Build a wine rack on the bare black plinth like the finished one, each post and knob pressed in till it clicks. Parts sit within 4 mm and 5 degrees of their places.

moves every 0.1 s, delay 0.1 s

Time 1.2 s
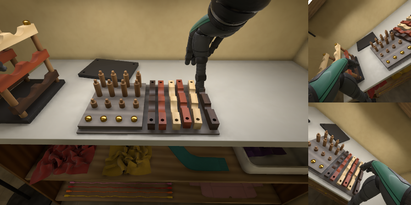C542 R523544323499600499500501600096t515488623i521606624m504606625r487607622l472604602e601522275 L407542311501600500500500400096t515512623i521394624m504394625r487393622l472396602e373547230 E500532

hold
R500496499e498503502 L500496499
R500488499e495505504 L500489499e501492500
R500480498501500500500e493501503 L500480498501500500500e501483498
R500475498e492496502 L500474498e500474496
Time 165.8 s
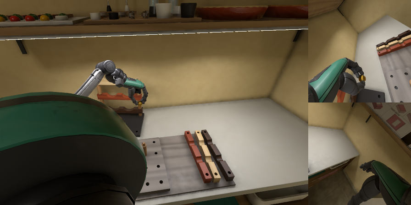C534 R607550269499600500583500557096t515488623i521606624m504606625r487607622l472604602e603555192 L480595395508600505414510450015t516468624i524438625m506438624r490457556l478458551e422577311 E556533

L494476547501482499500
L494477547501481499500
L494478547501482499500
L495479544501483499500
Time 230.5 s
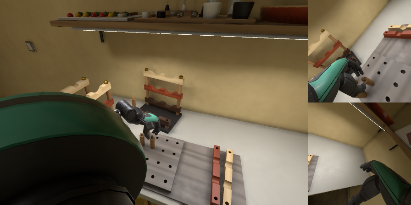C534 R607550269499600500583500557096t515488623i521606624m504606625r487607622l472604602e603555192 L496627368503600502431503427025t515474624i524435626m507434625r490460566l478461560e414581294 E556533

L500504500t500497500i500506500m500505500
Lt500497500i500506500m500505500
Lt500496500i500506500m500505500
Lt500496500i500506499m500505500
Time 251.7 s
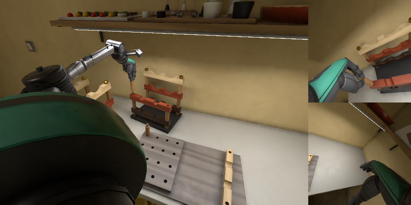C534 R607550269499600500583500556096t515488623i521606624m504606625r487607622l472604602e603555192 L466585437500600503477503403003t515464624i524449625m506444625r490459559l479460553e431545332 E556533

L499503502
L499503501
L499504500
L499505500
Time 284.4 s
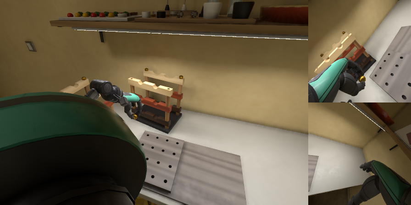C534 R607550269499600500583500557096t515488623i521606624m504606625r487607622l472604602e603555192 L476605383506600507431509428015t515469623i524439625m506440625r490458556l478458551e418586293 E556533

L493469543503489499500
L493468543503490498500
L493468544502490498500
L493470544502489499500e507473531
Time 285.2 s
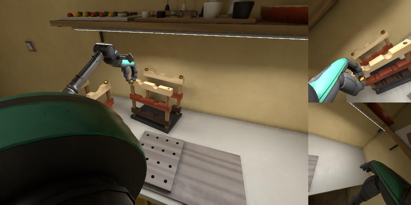C534 R607550269499600500583500556096t515488623i521606624m504606625r487607622l472604602e603555192 L469580423507599514457516411015t515469623i524439625m506440625r490458556l478458551e425566322 E556533

L496499529502495500500
L497503516502497500500
L498503506
L500501501
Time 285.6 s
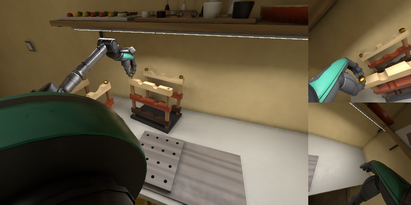C534 R607550269499600500583500557096t515488623i521606624m504606625r487607622l472604602e603555192 L466578436506598517465518408015t515469623i524439625m506440625r490458556l478458551e429556328 E556533

hold
Lt502486496i498509497r500499499
L500500500
hold
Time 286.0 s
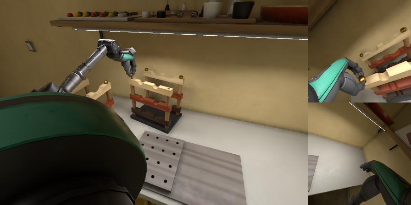C534 R607550269499600500583500557096t515488623i521606624m504606625r487607622l472604602e603555192 L466578436506598517465518408015t515469624i524440625m506440625r490457556l478458551e429556329 E556533

L500501502496500501500
L500504504492500503500
L499502503494500503500
L499500501
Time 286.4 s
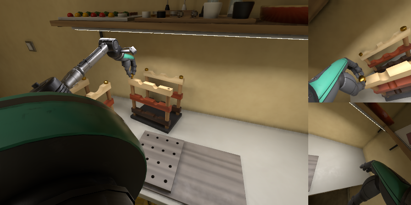C534 R607550269499600500583500557096t515488623i521606624m504606625r487607622l472604602e603555192 L466579437504599512465512407015t515469624i524440625m506440625r490457556l478458551e430551331 E556533

hold
hold
hold
hold
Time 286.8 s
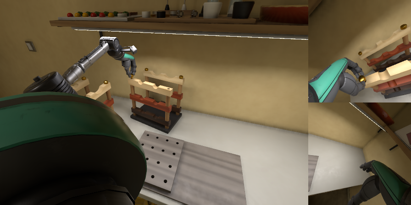C534 R607550269499600500583500557096t515488623i521606624m504606625r487607622l472604602e603555192 L466579437503599510465510407015t515469624i524440625m506440625r490457556l478458551e431549331 E556533

hold
L500500499
hold
hold
hold
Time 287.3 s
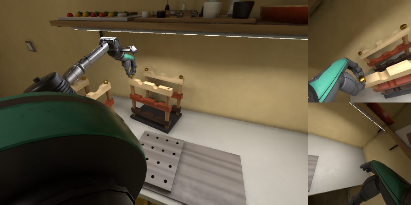C534 R607550269499600500583500557096t515488623i521606624m504606625r487607622l472604602e603555192 L466579437503599510465510407015t515469624i524440625m506440625r490457556l478458551e431550331 E556533

L499499500
L499500500
L499501500
L499504500
L500506500
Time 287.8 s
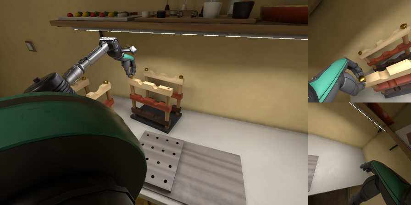C534 R607550269499600500583500557096t515488623i521606624m504606625r487607622l472604602e603555192 L465580437503599510465510407015t515469624i524440625m506440625r490457556l478458551e431550331 E556533

L500507501
hold
L500500500
hold
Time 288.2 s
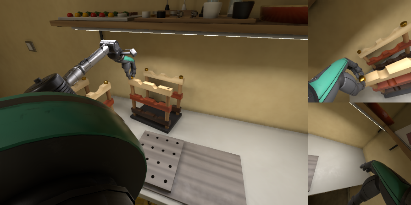C534 R607550269499600500583500557096t515488623i521606624m504606625r487607622l472604602e603555192 L465582438503599510465510407015t516469624i524440625m506440625r490457556l478458551e431551331 E556533

hold
Lt501489497i498507497m500504498
Lt500496499i499502499m500501499
L500500500t500501500i500499500m500499500
Lt500501500i501499500m500499500
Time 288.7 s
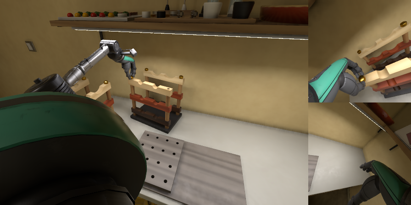C534 R607550269499600500583500557096t515488623i521606624m504606625r487607622l472604602e603555192 L465582437503599510465510407016t515470624i523439625m506439625r490457556l478458551e431551331 E556533

Lt500502500i500498500m500498500
Lt500502500i500498500m500498500
Lt500504500i500496500m500496500
Lt500503500i500496500m500496500r500501501l500501501
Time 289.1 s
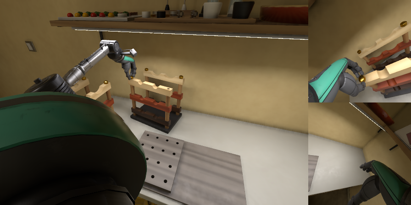C534 R607550269499600500583500557096t515488623i521606624m504606625r487607622l472604602e603555192 L465582438503599510465510407020t515472624i524436625m506437625r490457556l478458551e431551331 E556533

Lt500501500i500496500m500496500r500501502l500500503
Lr500502506l500501504
L500499500t500500501r500501504l501502506
L500496500r501502504
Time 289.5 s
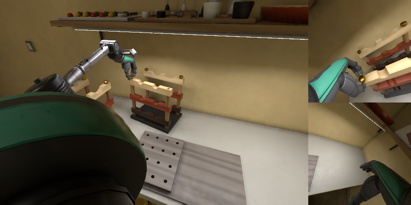C534 R607550269499600500583500557096t515488623i521606624m504606625r487607622l472604602e603555192 L465582438503599510465510407027t515474624i524432625m506432625r490459558l478458554e431551331 E556533

L500492499501500499500r500502503l501500502
L499489498502500499500r500501503l500500502
L498489497502500499500
L499493498
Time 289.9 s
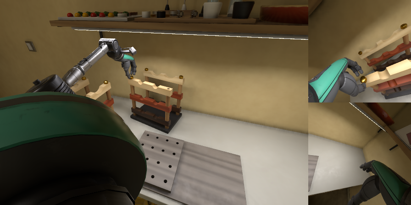C534 R607550269499600500583500557096t515488623i521606624m504606625r487607622l472604602e603555192 L465580437504599511465512407028t515474625i524432625m506432625r490461563l478460558e430552331 E556533

Lr500499501l501501501
Lr500499501
Lr500499501
Lt500496500i500503500m501502501r500500501
Lt500494500i500505500m501504501r500500501
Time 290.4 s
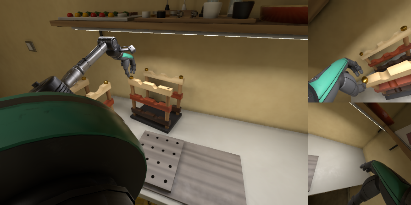C534 R607550269499600500583500557096t515488623i521606624m504606625r487607622l472604602e603555192 L465578437505599512465513407028t515474625i524432625m506432625r490460565l479461560e430552330 E556533

Lt500494500i500505500m500505500
Lt500495500i500505500m500506500
Lt500495500i500505500m500506500
Lt500495500i500506500m500506500
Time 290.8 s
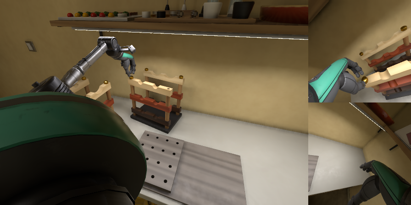C534 R607550269499600500583500557096t515488623i521606624m504606625r487607622l472604602e603555192 L465578437505599512465513407015t515467625i524438626m506438626r490460566l479461560e430552331 E556533

Lt500498499i500501499m500502499
Lt501488496i499506498m499506497r500500499l500500499
Lt500499500i500502500m500501500r500499500
L500503500498500501500t500491497i499505499m500505498r500500499
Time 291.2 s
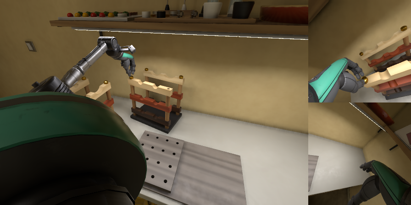C534 R607550269499600500583500557096t515488623i521606624m504606625r487607622l472604602e603555192 L465578437505599512465513407000t516459623i524444624m506444624r490460566l479461559e430552331 E556533

L500507500497500502500t502481491i498509496m500509495r500500497l500500498
L499512501498500501500t499504501i500499501m500499501r500500501l500500501
L498516502l500500501
L496520501t500503501i500499500m500498501r500500501
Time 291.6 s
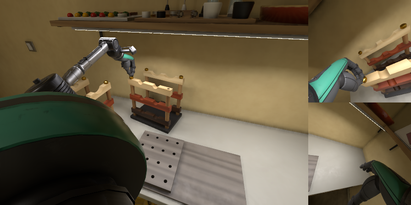C534 R607550269499600500583500557096t515488623i521606624m504606625r487607622l472604602e603555192 L465580438504599510465511407000t516456622i523445625m506448623r490460565l479461559e431551332 E556533

L495523501t500499500m500498501r500500498l500499498
L495524503m500498502r500500497
L496524504r500500497l501500497
Lr500499498l501500498
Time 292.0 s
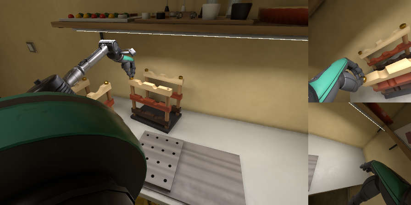C533 R607550270499600501583500557096t515488623i521606624m504606625r487607622l472604602e603555194 L465581439504599512464512407000t515457622i524443625m506446622r490460564l478460558e430551333 E556533

L495524503
hold
hold
L496518502
L498512502
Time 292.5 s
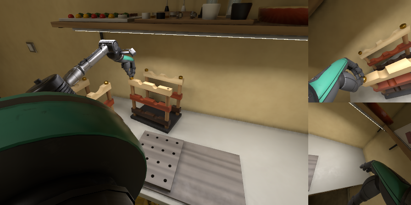C533 R607550270499600501583500556096t515488623i521606624m504606625r487607622l472604602e603555194 L465580439504599512464512407000t515457622i523443625m506447622r490459562l479460556e431551333 E556533

L499507502
L500502501
L499496499503500498500t500498499i500501500
L498491498508500497500t501496499i500502500m500500501e493516493
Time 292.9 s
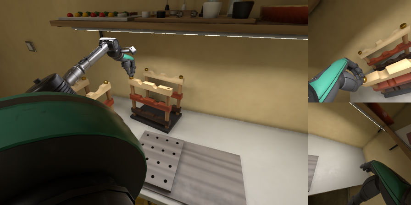C534 R607550269499600500583500557096t515488623i521606624m504606625r487607622l472604602e603555192 L465580437504599512465512407000t515457622i523445624m506447624r490459562l479460556e430553330 E556533

L498491498t500506502i501499501m500497501r500501503l500501503
L499495499502500499500m500497501
Li500499501l500500502
Lr500500502l500500501
